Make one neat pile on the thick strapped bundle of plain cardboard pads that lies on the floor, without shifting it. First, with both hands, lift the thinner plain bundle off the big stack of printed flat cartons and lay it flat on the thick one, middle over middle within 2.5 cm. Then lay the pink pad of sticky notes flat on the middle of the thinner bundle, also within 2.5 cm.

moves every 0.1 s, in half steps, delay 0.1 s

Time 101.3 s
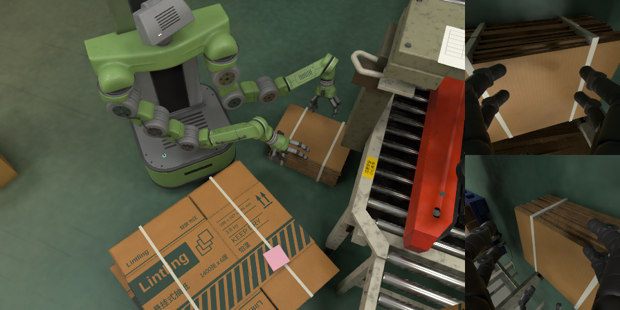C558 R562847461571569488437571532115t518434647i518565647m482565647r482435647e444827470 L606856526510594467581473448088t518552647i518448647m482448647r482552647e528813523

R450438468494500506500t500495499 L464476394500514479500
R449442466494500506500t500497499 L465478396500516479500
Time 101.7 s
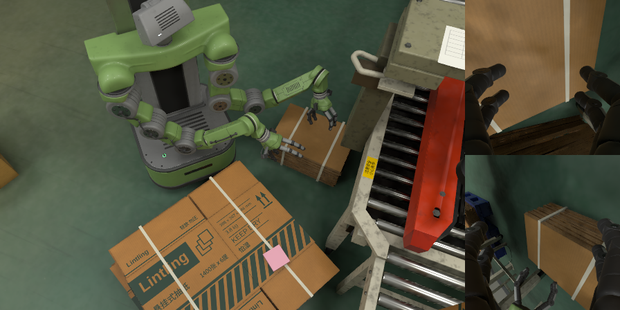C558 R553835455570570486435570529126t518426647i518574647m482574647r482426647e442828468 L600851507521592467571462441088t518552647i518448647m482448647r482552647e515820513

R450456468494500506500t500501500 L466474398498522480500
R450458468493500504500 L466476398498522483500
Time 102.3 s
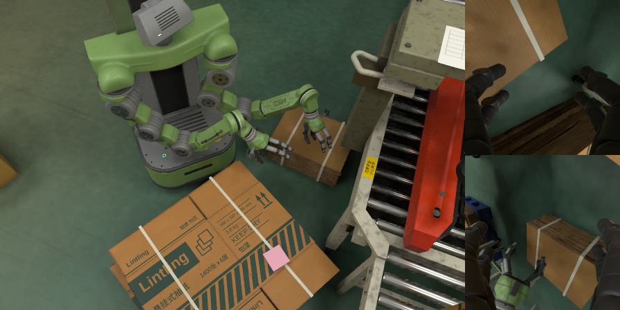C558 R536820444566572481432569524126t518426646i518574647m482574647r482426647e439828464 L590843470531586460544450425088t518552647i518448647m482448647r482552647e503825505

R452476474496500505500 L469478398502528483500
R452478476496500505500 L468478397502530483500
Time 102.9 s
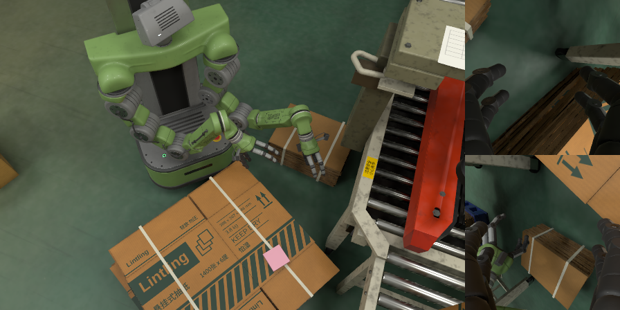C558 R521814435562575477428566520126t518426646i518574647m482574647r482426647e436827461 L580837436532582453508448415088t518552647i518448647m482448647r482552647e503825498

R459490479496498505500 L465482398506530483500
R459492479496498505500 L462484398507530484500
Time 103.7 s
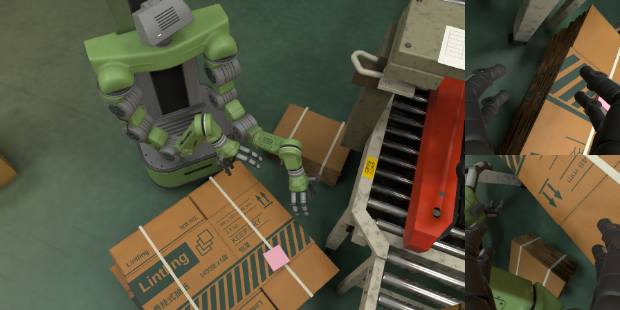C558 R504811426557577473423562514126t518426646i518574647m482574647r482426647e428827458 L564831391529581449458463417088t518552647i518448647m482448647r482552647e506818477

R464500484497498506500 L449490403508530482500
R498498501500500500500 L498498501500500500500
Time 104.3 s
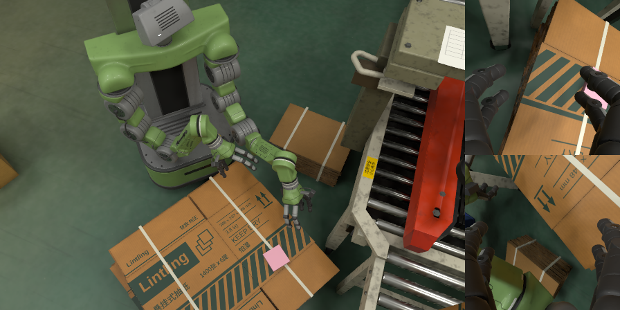C558 R500811425556578473421560512126t518426646i518574647m482574647r482426647e426826458 L558830380529581449446469421088t518552647i518448647m482448647r482552647e506815471

hold
R491498489500504500500 L499498498
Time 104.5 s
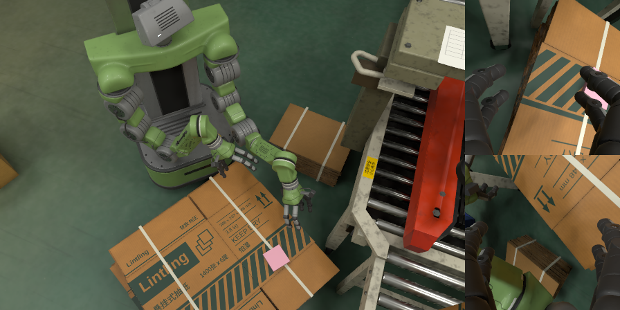C558 R500811424556578473421560512126t518426646i518574647m482574647r482426647e426826457 L558830380529581449447469421088t518552647i518448647m482448647r482552647e506815471

R480498472500508500500 L495498491501504497500
R467498452500514500500 L489498481502508495500
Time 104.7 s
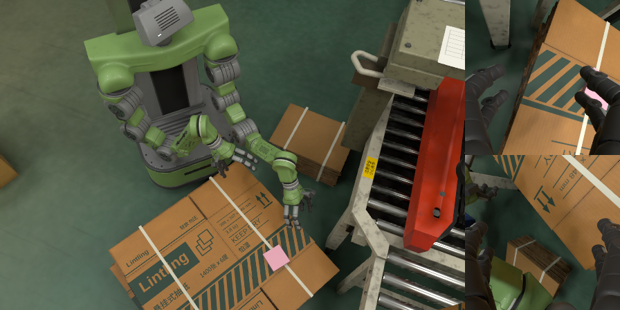C558 R499811423556578472421560513126t518426646i518574647m482574647r482426647e426826457 L558830380529581449447469421088t518552647i518448647m482448647r482552647e506815471

R454496434501520502500 L486496474503510494500
R445496425503524501500 L483496466505510493500
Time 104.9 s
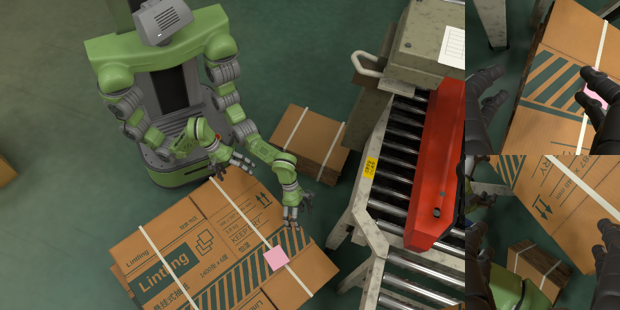C558 R496811418554578470422560517126t518426646i518574647m482574647r482426647e424826456 L557830378529581449444471423088t518552647i518448647m482448647r482552647e506815469

R438496425503524501500 L481496462505512493500
R433494425501524502500 L479498461504512491500
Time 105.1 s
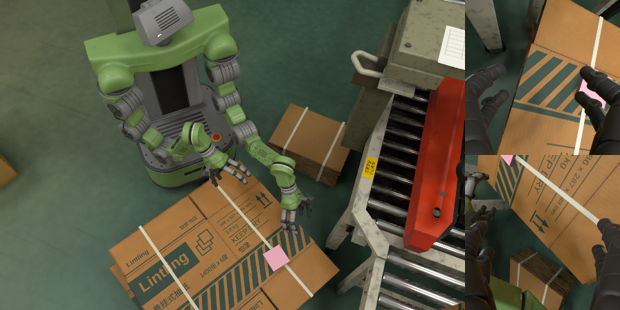C558 R490811410551579466424560524126t518426646i518574647m482574647r482426647e422825453 L556830374529581449440474424088t518552647i518448647m482448647r482552647e506814467

R431494428501526502500 L478496460504514491500
R427494433501526502500 L473494455504514491500
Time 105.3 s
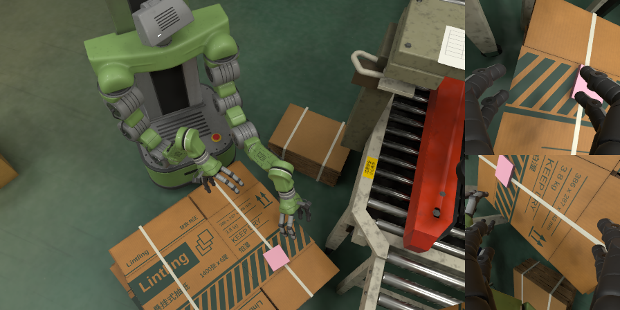C558 R483810402548580463426559531126t518426646i518574647m482574647r482426647e420825450 L554830370529581449436477427088t518552647i518448647m482448647r482552647e505812464

R424494437501526502500 L471494452506516490500
R420496441501526502500 L467494448506518490500
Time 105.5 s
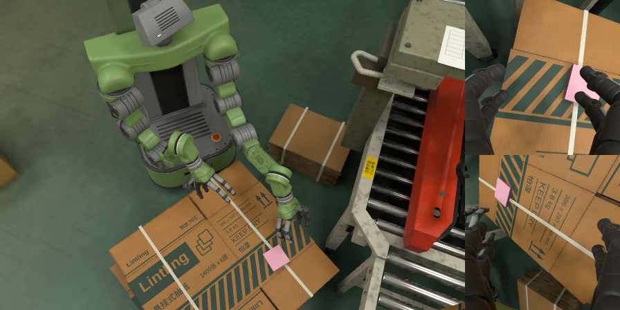C558 R475810394544580459429559539126t518426646i518574647m482574647r482426647e417824448 L551830365529581450432481430088t518552647i518448647m482448647r482552647e505810461

R416494443501526502500 L462496443507518487500
R417496450503526501500 L457494439506520485500
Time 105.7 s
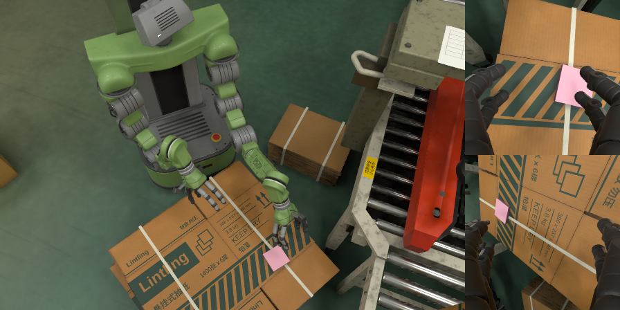C558 R469809389540580456432558544126t518426646i518574647m482574647r482426647e414823447 L549829361529582450428484433088t518552647i518448647m482448647r482552647e504808457

R423496456503524501500 L451494436506524485500
R436496467501520502500 L456496445507520487500
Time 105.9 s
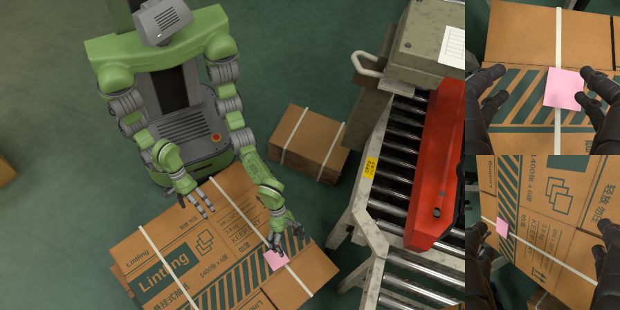C558 R458809382535581453437557553126t518426646i518574647m482574647r482426647e411822445 L543829353529582450421491439088t518552647i518448647m482448647r482552647e502805452

R456498479501514502500 L465498458506516490500
R476498490 L479498475502510495500
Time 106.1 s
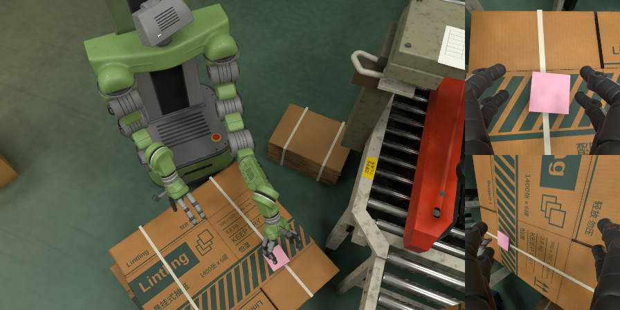C558 R452809378532582452441557557126t518426646i518574647m482574647r482426647e409821444 L539829347529582450417495444088t518552647i518448647m482448647r482552647e501802448

R492498498498502501500
R498498501498502501500
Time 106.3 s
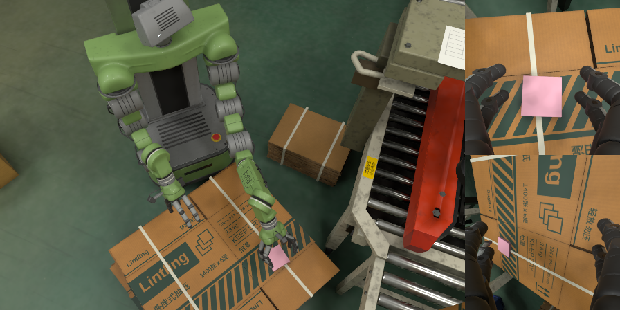C558 R448809376529582451443556560126t518426646i518574647m482574647r482426647e408821444 L536829343529582450414500449088t518552647i518448647m482448647r482552647e500800446

L501496502499500498500
hold
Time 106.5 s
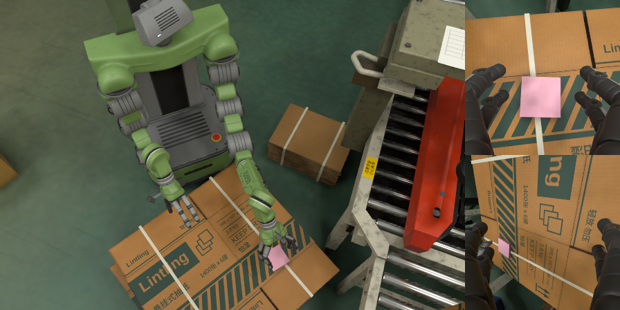C558 R447809376529582450443557559126t518426646i518574647m482574647r482426647e408821444 L536829343529581450414500449088t518552647i518448647m482448647r482552647e500800446

L498498501500500500500
L498510501
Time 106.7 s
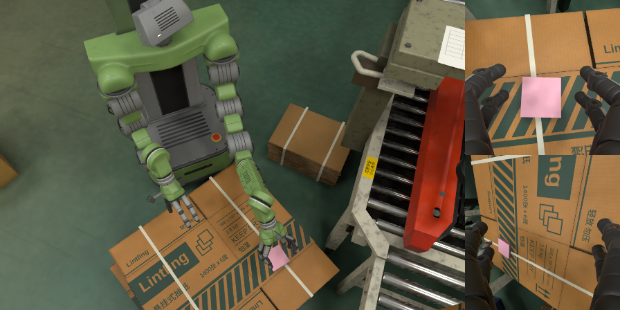C558 R447809376529582450443556560126t518426646i518574647m482574647r482426647e408821444 L536829343530581450414500449088t518552647i518448647m482448647r482552647e499800446

L501530502
L501544502
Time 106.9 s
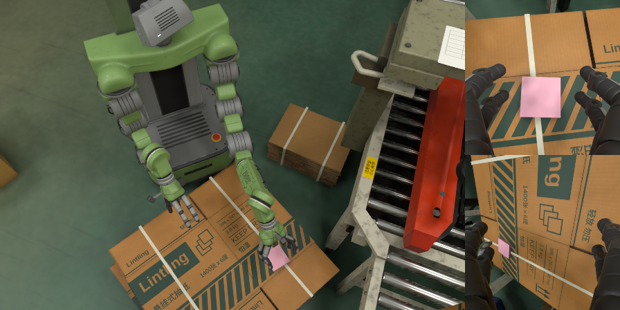C558 R447809376529582450443557560126t518426646i518574647m482574647r482426647e408821444 L536829343530581450414500449088t518552647i518448647m482448647r482552647e499801446

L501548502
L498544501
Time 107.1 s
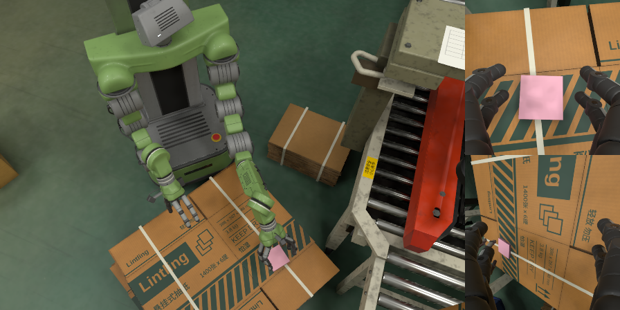C558 R447809376529582450443556560126t518426646i518574647m482574647r482426647e408821444 L536834343530581450414500449088t518552647i518448647m482448647r482552647e499803447

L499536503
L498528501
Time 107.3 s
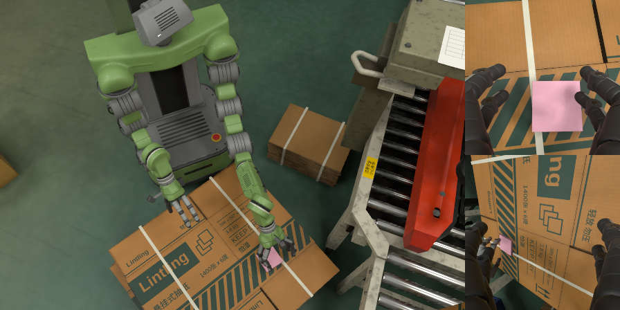C558 R447809376529582450443556560126t518426646i518574647m482574647r482426647e408821444 L536839343530581450414500449088t518552647i518448647m482448647r482552647e499805447

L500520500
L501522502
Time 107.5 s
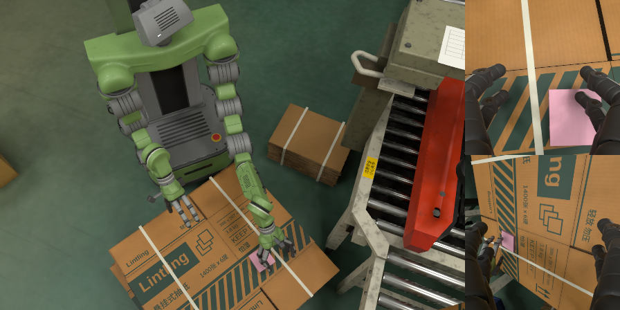C558 R447808376529582450443557560126t518426646i518574647m482574647r482426647e408821444 L536841343530581449414500449088t518552647i518448647m482448647r482552647e499806448

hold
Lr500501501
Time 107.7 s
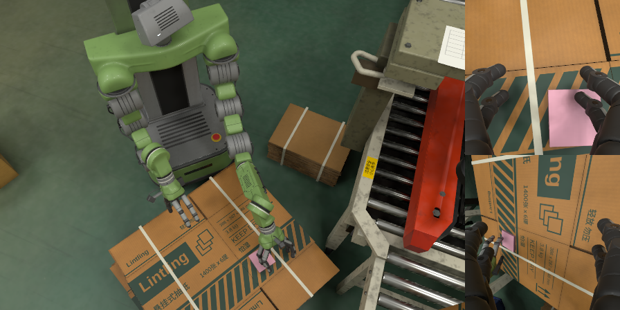C558 R447808376529582450443557560126t518426646i518574647m482574647r482426647e408821444 L536842343529581449414498449088t518552647i518448647m482448647r482552646e499806448

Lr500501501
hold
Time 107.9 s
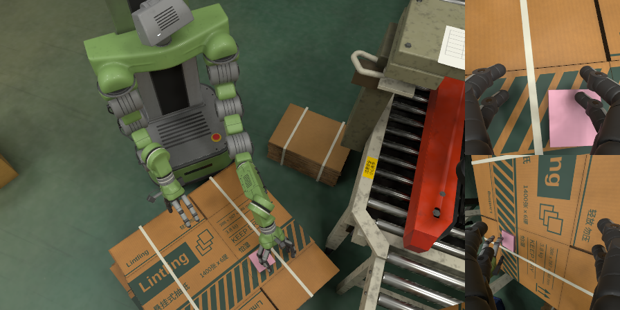C558 R447808376529582450443557560126t518426646i518574647m482574647r482426647e408821444 L536842343528581448414498450088t518552647i518448647m482448647r482552646e499806448

L499512503
L499498503r500502501
L499478503
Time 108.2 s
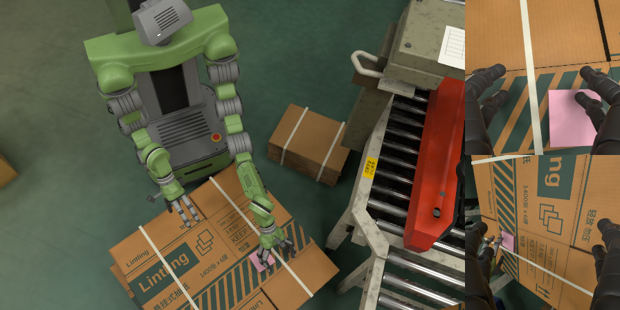C558 R447809376529582450443557560126t518426646i518574647m482574647r482426647e408821444 L536842343528581448414498450088t518552647i518448647m482448647r482552646e500806448

L498458501
L500450500r500499500
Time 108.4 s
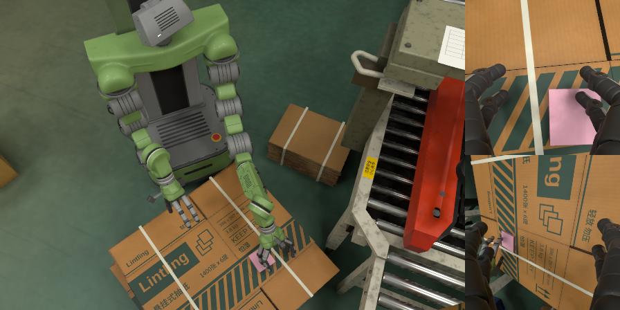C558 R447809376529582450443556560126t518426646i518574647m482574647r482426647e408821444 L536841343529582450414499449088t518552647i518448647m482448647r482553647e499805448

L500462500
L501476502
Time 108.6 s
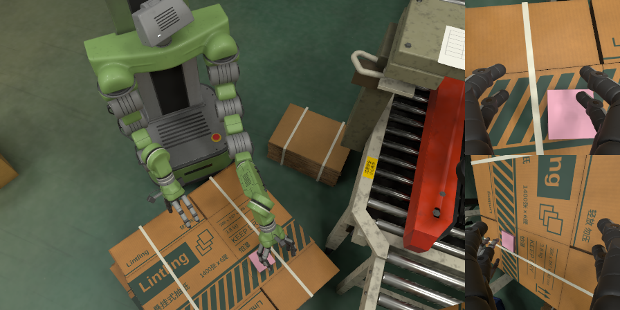C558 R447809376529582450443557560126t518426646i518574647m482574647r482426647e408821444 L536835343529581450414500449088t518552647i518448647m482448647r482554647e499803447

hold
hold
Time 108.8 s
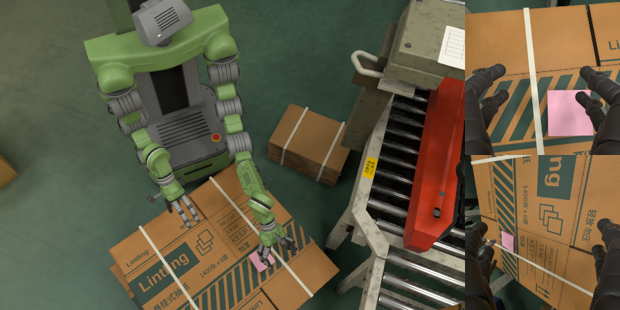C558 R447809376529582450443556560126t518426646i518574647m482574647r482426647e408821444 L536833343530581450414500449088t518552647i518448647m482448647r482553647e499802446

L496500500
L479500500500498500500
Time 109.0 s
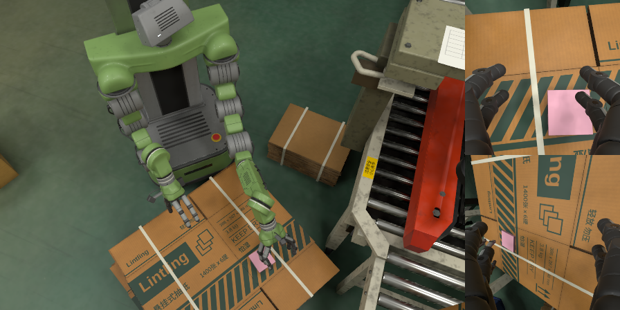C558 R447809376529582450443556560126t518426646i518574647m482574647r482426647e408821444 L536832343530581450414500449088t518552647i518448647m482448647r482553647e499802446

L461502499
L443506497500496500500
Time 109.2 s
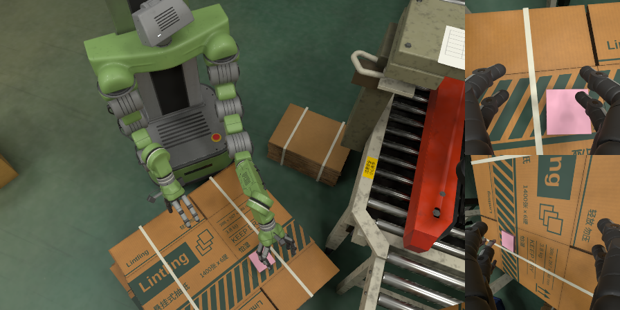C558 R447809376529582450443556560126t518426646i518574647m482574647r482426647e408821444 L535832343530581450414500449088t518552647i518448647m482448647r482553647e499802446

L439508497500494500500
L455522497
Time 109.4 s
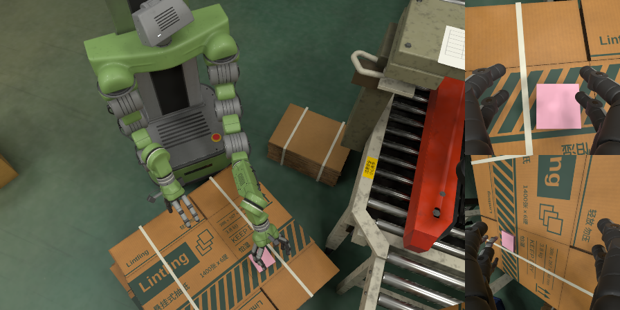C558 R447809376529582450443556560126t518426646i518574647m482574647r482426647e408821444 L528833343530581450415500448088t518552647i518448647m482448647r482553647e496803446

L477538499
L491542500
